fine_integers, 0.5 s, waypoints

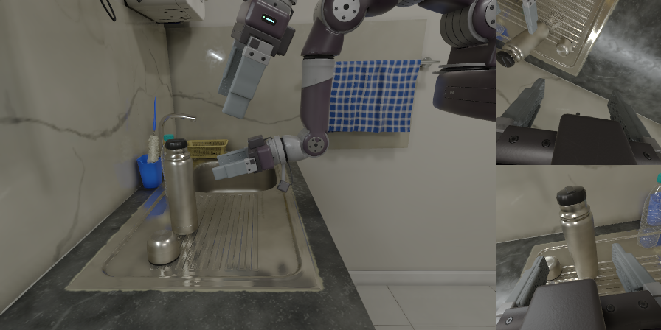R 611 -167 167, 97 4 -24, 4 -100 -1, 94. L 559 49 341, 40 -11 -91, -18 96 -20, 94. Camera 521 457 364, 4 -95 -30, -100 -3 -3
61065,-16737,16744,-24517,-452,-19141,9400,55879,4879,34088,-3090,27143,-2182,9400

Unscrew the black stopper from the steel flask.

70463,-16796,13474,-24522,-451,-19135,9400,61569,-7350,29097,1835,27708,-1878,9400
